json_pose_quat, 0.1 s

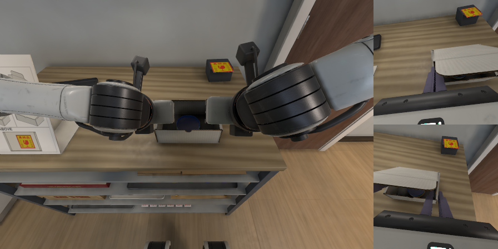R 437 -101 959, 66 0 -75, -2 -100 -1, 16. L 471 91 929, 68 -1 -73, 1 -100 2, 2. Base. Head 0 49. Camera 147 0 1252, 66 0 -75, 0 -100 0
{"right": {"position": [0.437, -0.101, 0.959], "rotation": [0.003, -0.936, 0.010, -0.352], "gripper": 0.016}, "left": {"position": [0.471, 0.091, 0.929], "rotation": [0.009, 0.930, 0.007, 0.367], "gripper": 0.002}, "base": [0.000, 0.000, 0.000], "head": [0.001, 0.848]}

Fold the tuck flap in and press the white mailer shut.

{"right": {"position": [0.435, -0.115, 0.961], "rotation": [0.003, -0.937, 0.010, -0.349], "gripper": 0.019}, "left": {"position": [0.472, 0.092, 0.925], "rotation": [0.007, 0.934, 0.006, 0.357], "gripper": 0.000}, "head": [0.004, 0.848]}
